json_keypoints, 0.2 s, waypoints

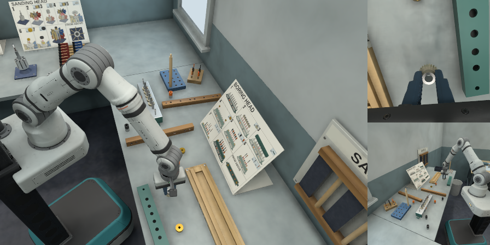R 264 -492 71, 0 0 -100, -86 51 0, 19. Base. Camera -95 -858 1019, 51 45 -73, 69 -72 4
{"arm": {"points": [263.7, -492.6, 191.0, 280.7, -502.1, 71.0, 247.0, -482.0, 71.1]}, "base": [0.0, 0.0, 0.000]}

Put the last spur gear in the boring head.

{"arm": {"points": [319.0, -408.2, 226.4, 327.1, -413.2, 106.3, 309.9, -403.0, 106.4]}, "base": [-0.9, 0.0, 0.000]}
